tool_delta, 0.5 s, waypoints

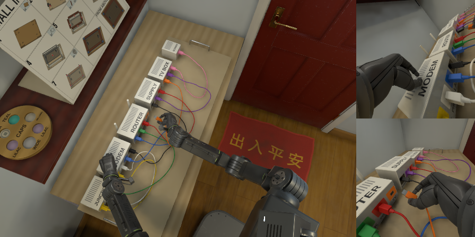R -52 1335 599, -66 70 27, 38 0 93, 6, tips 13 26 105, 13 52 105, 6 37 56, -8 35 50, -18 34 46. L -264 1289 380, -14 88 46, 28 48 -83, 0, tips 14 -31 102, 13 -50 105, 5 -37 62, -8 -33 56, -18 -33 50. Base. Camera 1397, 3 91 41, 100 -3 0

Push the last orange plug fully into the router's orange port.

R500500502500500500494t500505499i500496499m500500500l501500499 L499507509499500500530t492530502i500500500m500500500r500500500l500500499 B500500500
